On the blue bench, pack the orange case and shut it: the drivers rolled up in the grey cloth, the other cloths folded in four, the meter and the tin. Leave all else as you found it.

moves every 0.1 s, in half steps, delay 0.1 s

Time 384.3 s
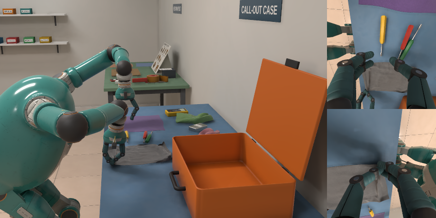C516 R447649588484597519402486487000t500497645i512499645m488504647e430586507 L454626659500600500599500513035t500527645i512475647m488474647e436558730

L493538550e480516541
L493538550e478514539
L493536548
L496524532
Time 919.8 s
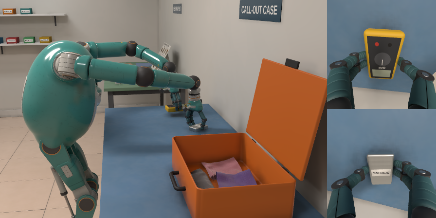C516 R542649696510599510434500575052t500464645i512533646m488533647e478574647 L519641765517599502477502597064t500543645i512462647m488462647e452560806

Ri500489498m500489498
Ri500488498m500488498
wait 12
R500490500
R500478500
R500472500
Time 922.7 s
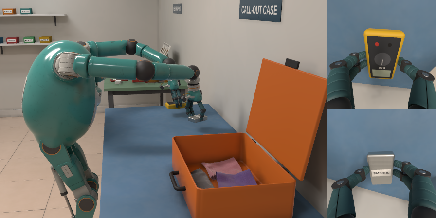C516 R541635694511599509440500580051t500465645i512533646m488533646e478567641 L519635763518598502479502598064t500543645i512462647m488462647e452558806

R487448483500516500500 L501448480502506500500
R487448479498518502500 L501448478502506500500
R484454469500520502500 L502452460500508500500
R480460459500524500500 L505458442500510500500
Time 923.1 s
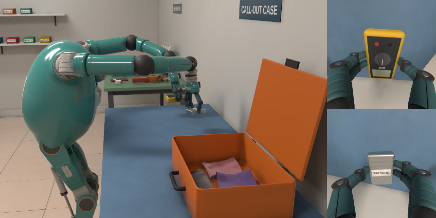C516 R538624690512599506451500587051t500465645i512533646m488533646e478560635 L519624758518598503484500599064t500543645i512462647m488462647e453551804

R479462453500524500500 L506462432500512500500
R479464451500524500500 L506462430500512498500
R481464453500526500500 L504464434500510498500
R481462455500526502500 L506462434500510498500
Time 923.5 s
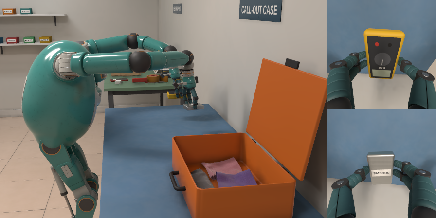C516 R534615679514599504469500595051t500465645i512533646m488533646e475554623 L521615743519598501492500600064t500543645i512462647m488462647e456548796

R481462453500524502500 L506462434500512498500
R481466457500522500500 L506466438500512500500
R488480473500514500500 L502478460
R496494492
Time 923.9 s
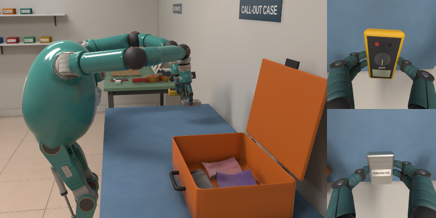C516 R530608670514599502486500599051t500465645i512533646m488533646e471549614 L522608729519598500501500600064t500543645i512462647m488462647e460545785

L500500502500500498500
hold
R500498500
hold
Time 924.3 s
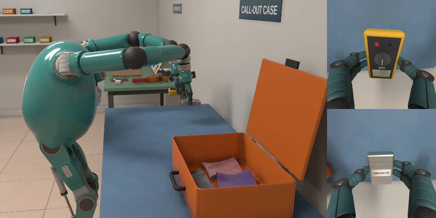C516 R530608670514599502486500599051t500465645i512533646m488533646e470549614 L522608729520598500501500600064t500543645i512462647m488462647e460545784

hold
hold
B500498500
B500496500
B500493500
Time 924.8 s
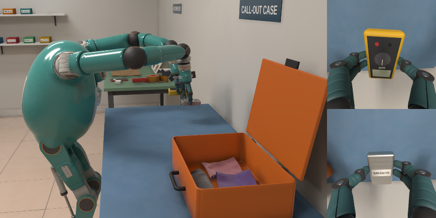C516 R530608669514599502486500599051t500465645i512533646m488533646e470549613 L522608729520598500501500600064t500543645i512462647m488462647e460544784

B500491500
B500489500
B500488500
B500486500
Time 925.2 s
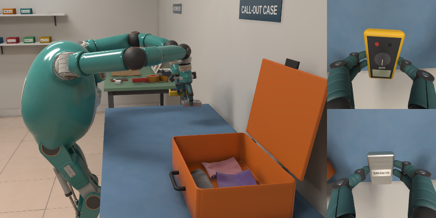C516 R530608665514599502486500599051t500465645i512533646m488533646e471549610 L522608724520598500501500600064t500543645i512462647m488462647e460545780

B500484500
B500481500
B500479501
B500478501
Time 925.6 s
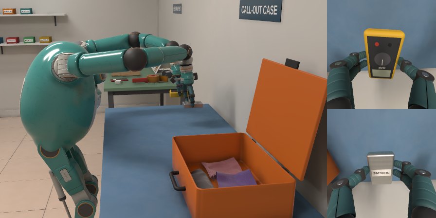C516 R531608658514599502486500599051t500465645i512533646m488533646e472549603 L523608717520598500501500600064t500543645i512462647m488462647e461545773

B500477500
B500475500
B500473500
B500471500
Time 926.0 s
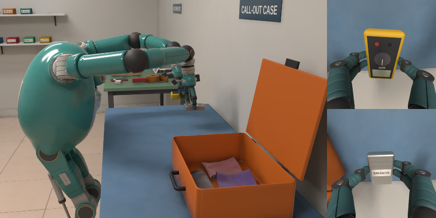C516 R533608647514599502486500599051t500465645i512533646m488533646e473549593 L525608707520598500501500600064t500543645i512462647m488462647e462544763

B500469500
B500468501
B500467501
B500466500
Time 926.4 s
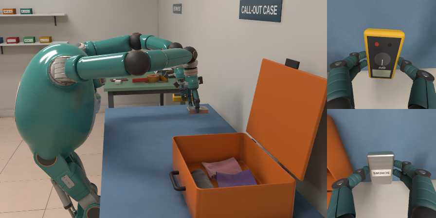C516 R535608634514599502486500599051t500465645i512533646m488533646e475549579 L526608693520598500500500600064t500543645i512462647m488462647e464544750

B500465500
B500464500
B500463501
B500463501
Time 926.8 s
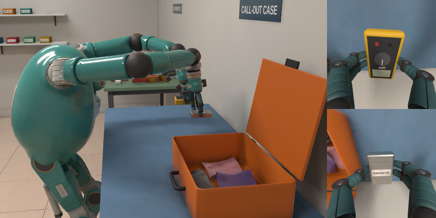C516 R537608618514599502486500599051t500465645i512533646m488533646e477549564 L529608678520598500500500600064t500543645i512462647m488462647e466544734

B500462500
B500461500
B500461501
B500460501
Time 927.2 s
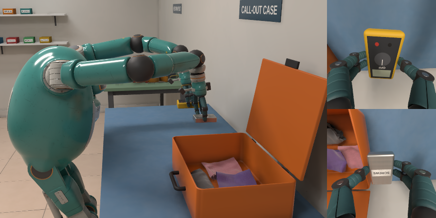C516 R539608602514599502486500599051t500465645i512533646m488533646e480549547 L531608661520598500500500600064t500543645i512462647m488462647e468544718

B500460500
B500460500
B500460500
B500460501
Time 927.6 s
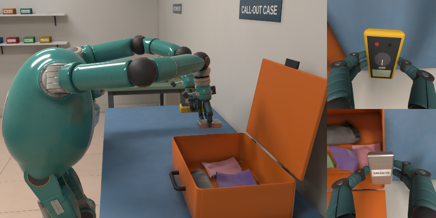C516 R542608584514599502486500599051t500465645i512533646m488533646e482549530 L533608644520598500500500600064t500543645i512462647m488462647e471544701

B500460501
B500461500
B500461500
B500462500
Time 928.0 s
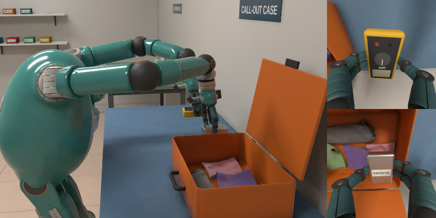C516 R544608567514599502486500599051t500465645i512533646m488533646e485549513 L536608626520598500500500600064t500543645i512462647m488462647e473544683

B500463501
B500463501
B500464500
B500465500
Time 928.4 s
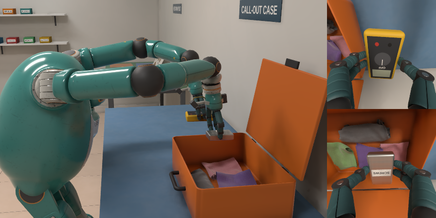C516 R546608551514599502485500599051t500465645i512533646m488533646e487549497 L538608610520598500500500600064t500543645i512462647m488462647e475544667

B500466500
B500467501
B500469501
B500470500
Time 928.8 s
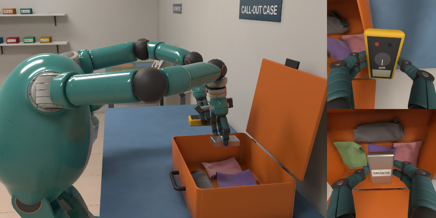C516 R549608536514599502485500599051t500465645i512533646m488533646e489549482 L540608596520598500500500600064t500543645i512462647m488462647e477544652

B500472500
B500473500
B500475500
B500476500
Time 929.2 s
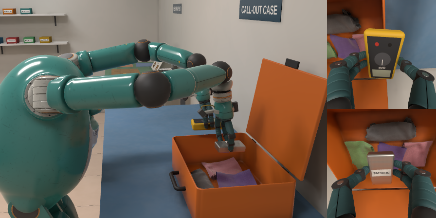C516 R550608524514599502485500599051t500465645i512533646m488533646e491549469 L542608584520598500500500600064t500543645i512462647m488462647e479544639

B500478501
B500480501
B500482500
B500484500
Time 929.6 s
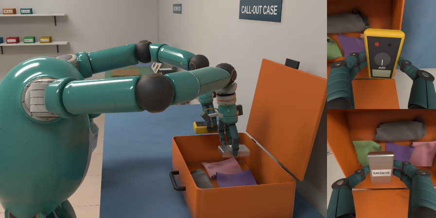C516 R552608515514599502485500599051t500465645i512533646m488533646e493549460 L543608574520598500499500600064t500543645i512462647m488462647e480544630

B500486500
B500488500
B500490500
B500492500
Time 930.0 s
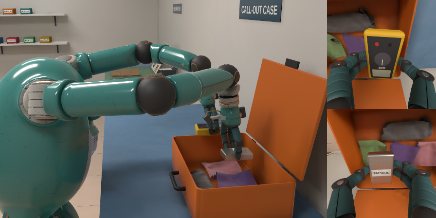C516 R553608509514599502485500599051t500465645i512533646m488533646e494549453 L544608568520598500499500600064t500543645i512462647m488462647e481544624

B500494500
B500496500
hold
hold
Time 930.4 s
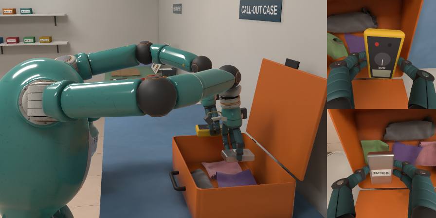C516 R553608507514599502485500599051t500465645i512533646m488533646e494549450 L544608566520598500499500600064t500543645i512462647m488462647e481544621

hold
R502500492 L517518479498498498500
R505500484500502500500 L535538456498498496500
R505500480 L539548446498498496500
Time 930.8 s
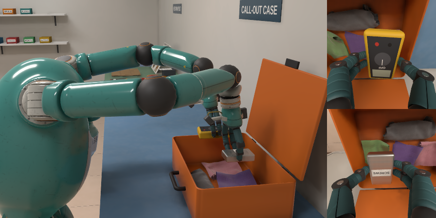C516 R553608506514599502485500599051t500465645i512533646m488533646e494549450 L547611564521598499499501600064t500543645i512462647m488462647e482546619

R505498480 L539544448498498496500
R505498482 L539544450496498494500
R505500484500502500500 L537544452496498494500
R503500488 L526542467
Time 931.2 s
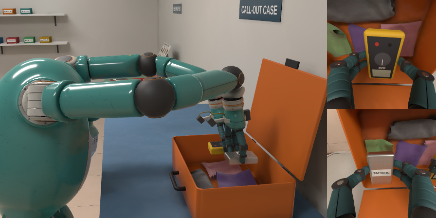C516 R554608502514599502486500599051t500465645i512533646m488533646e493549448 L556621552524597498497503600064t500543645i512462647m488462647e485554604

L513542485
R500498498 L506542492
R500498498i500489499m500487497 L504542494
R500500496 L504542492
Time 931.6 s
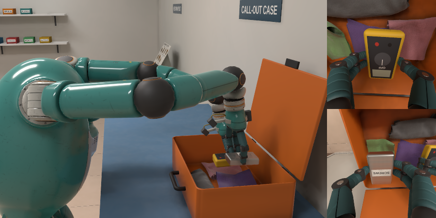C516 R555608501514599502487500599051t500465645i512533646m488533646e493549447 L559630548524597498497503600064t500543645i512462647m488462647e485561594

R500500494 L506538492
L504524496500498500500
hold
L500498500
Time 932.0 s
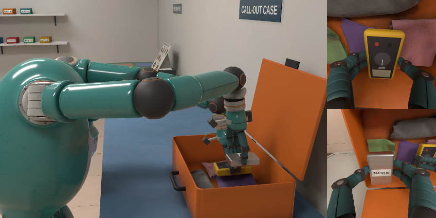C516 R555608500514599502487500599051t500465645i512533647m488533646e492549447 L560637547525597498496503600064t500543645i512462647m488462647e484567590

hold
L500500500
L500504500
L500508502
L500510502
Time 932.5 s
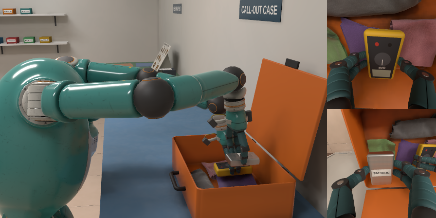C516 R555608500514599502487500599051t500465645i512533647m488533646e492549447 L560638547525597498496503600064t500543645i512462647m488462647e484567590

L500510504
L500510502
L502510502
L500512502
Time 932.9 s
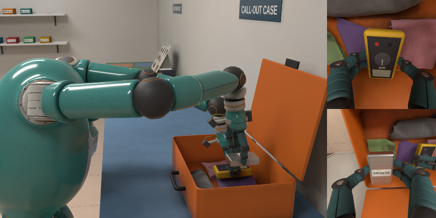C516 R555608500514599502487500599051t500465645i512533647m488533646e492549447 L560640548525597498496503600064t500543645i512462647m488462647e484568590

L500510504
L502510504
L502510504
L500510502
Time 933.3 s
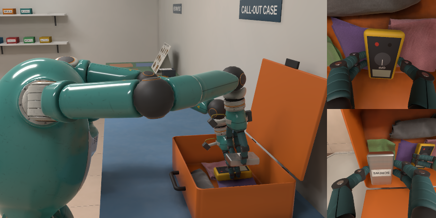C516 R555608500514599502487500599051t500465645i512533647m488533646e492549447 L560643549525597498496503600064t500543645i512462647m488462647e484570589

L500508502
L500506500
L500506500
L500508500
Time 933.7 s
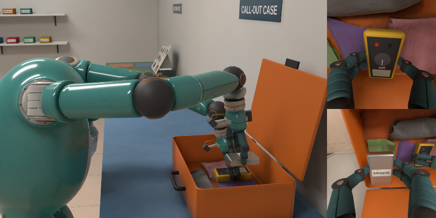C516 R555608500514599502487500599051t500465645i512533647m488533646e492549447 L560644549525597498496503600064t500543645i512462646m488462647e484571589

L500510500
L500500500
hold
L500498500
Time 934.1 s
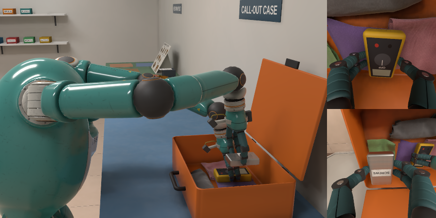C516 R555608500514599502487500599051t500465645i512533647m488533646e492549447 L560645549525597498496503600064t500543645i512462646m488462647e483572588

hold
hold
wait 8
Lt500487499i500511499m500511499
Lt500498500i500502500m500502500
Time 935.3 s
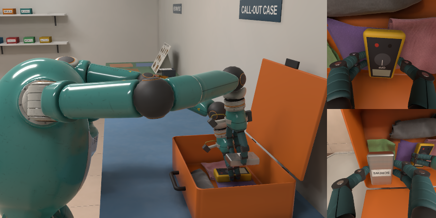C516 R555608500514599502487500599051t500465645i512533647m488533646e492549447 L560645549525597498496503600064t500543645i512462646m488462647e483572588

Lt500501500i500499500m500499500
Lt500502500i500498500m500498500
Lt500503500i500496500m500496500
Lt500505500i500492500m500492500
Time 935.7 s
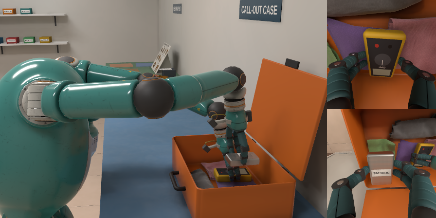C516 R555608500514599502487500599051t500465645i512533647m488533646e492549447 L560645549525597498496503600069t500546645i512460646m488459647e483572588

L500500500t500508500i500490500m500490500
Lt500505500
hold
hold
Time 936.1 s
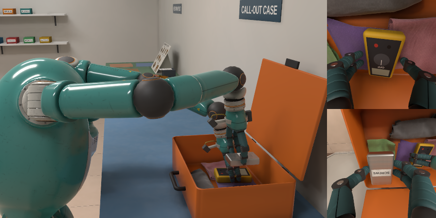C516 R555608500514599502487500599051t500465645i512533647m488533646e492549447 L560645549525597498496503600085t500552646i512450646m488450647e484572588

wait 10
L498484500
L494470500
L494462502502502500500
L494464500
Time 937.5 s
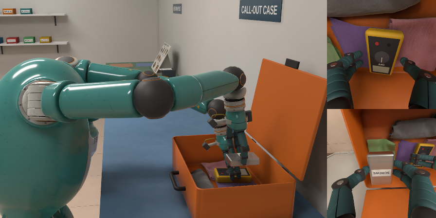C516 R555608500514599502487500599051t500465645i512533647m488533646e492549447 L560641549525597498496503600085t500552645i512450646m488449647e484569591

L494464500
L492462502
L489454509500504498500
L483446517502508496500
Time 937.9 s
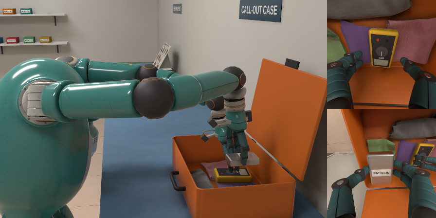C516 R555608500514599502487500599051t500465645i512533647m488533646e492549447 L558633549525597499497502600085t500552645i512450646m488449647e485563595

L481442523504512496500
L481444523504512496500
L481444521504510496500
L481444521504510496500
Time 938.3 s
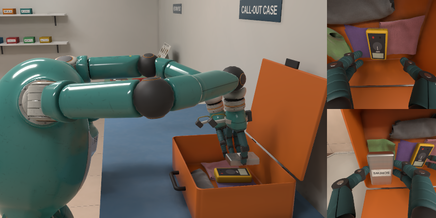C516 R555608500514599502487500599051t500465645i512533647m488533646e492549447 L554621553528596499505500600085t500552645i512450646m488449647e485554606

L481442521502512496500
L481448519502510496500
L489468511502506498500
hold
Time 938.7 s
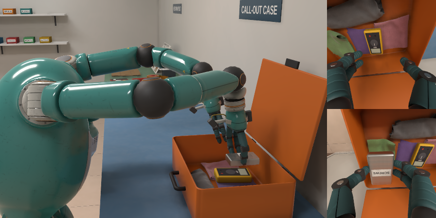C516 R555608500514599502487500599051t500465645i512533647m488533646e492549447 L550609558531595499513497599085t500552645i512450646m488449647e483546615

L500500500
hold
R500500502 L498498504500502500500
R502510506 L490488525502510494500
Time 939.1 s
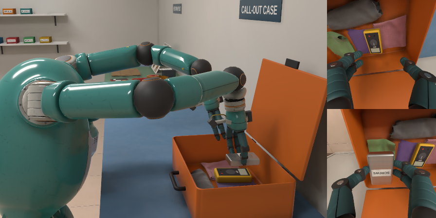C516 R555608500514599502487500599051t500465645i512533647m488533646e492549447 L549608558531595499514497599085t500552645i512450646m488449647e483545615

R503522512 L481480551503518488500
R503528516 L476476563503522486500
R503528516 L476474563503524486500
R503528514 L476474561503524488500
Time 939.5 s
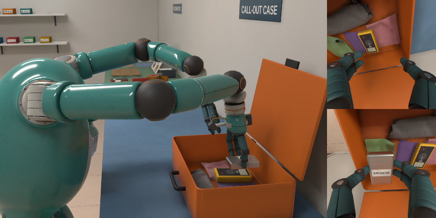C516 R555612502514599502487500599051t500465645i512533647m488533646e493551449 L546604567538593497525493597085t500552645i512450646m488449647e478542628

R505528512 L476474561503524488500
R505528514 L478476561505524486500
R503528514 L478476561505524486500e450486565
R503528510 L482478559503524488500e448488561
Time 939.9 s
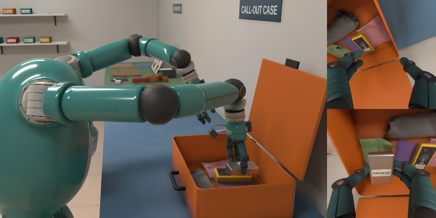C516 R556618505514599502487500599051t500465645i512533647m488533646e495554451 L541598581546588491541487590085t500552645i512450646m488449647e469539645

R504528506 L489482557503524488500
R504528504 L493486558505524488500
R504526504 L493484558505524486500
R504528506 L493484558503524486500
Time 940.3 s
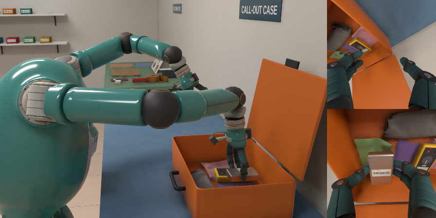C516 R557624507514599502487500599051t500465645i512533647m488533646e496557453 L538594593552584484556480581085t500552645i512450646m488449647e458538658

R504528506 L493484558503524486500
R504526504 L493484558505524486500
R504526504 L493484554505524488500
R502516504 L496490532502514494500
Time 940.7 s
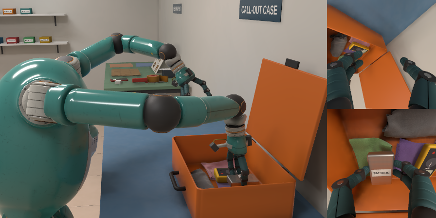C516 R558630508514599502487500599051t500465645i512533647m488533646e497561455 L537590606557578477567472569085t500552645i512450646m488449647e446539667

L499496510500504498500
L500500500
R500500498
hold
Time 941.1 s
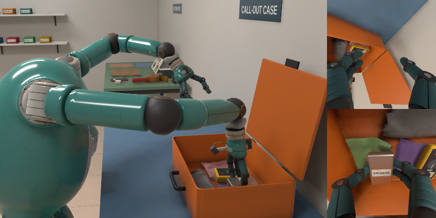C516 R558633509514599502487500599051t500465645i512533647m488533646e497562456 L536589610558577473570469564085t500552645i512450646m488449647e442540670

R500504500
R502508502
R502512502
R502512502
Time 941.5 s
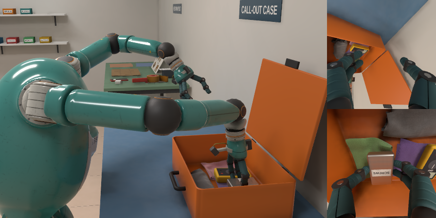C516 R558634509514599502487500599051t500465645i512533647m488533646e497562456 L536589610558577473570469564085t500552645i512450646m488449647e442540670

R502510502
R502510502
R502512502
R502512502
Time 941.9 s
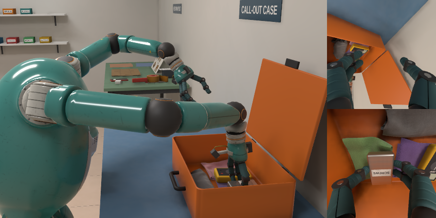C516 R559636509514599502487500599051t500465645i512533647m488533646e497564457 L536589610558577474570469564085t500552645i512450646m488449647e442540670

R502510502
R500508500
R496510500
R496510502
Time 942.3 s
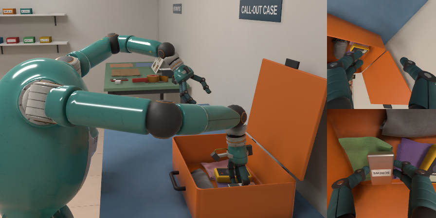C516 R559638510514599502487500599051t500465645i512533647m488533646e498565458 L536589610558577474570469564085t500552645i512450646m488449647e442540670

R496510502
R496510502
R494510500
R494510502
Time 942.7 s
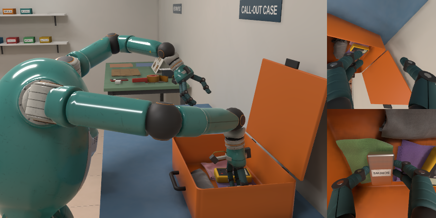C516 R558641510514599502487500599051t500465645i512533647m488533646e497566457 L536589610558577473570469564085t500552645i512450646m488449647e442540670

R494510500
R496510502
R496508502
R496508502
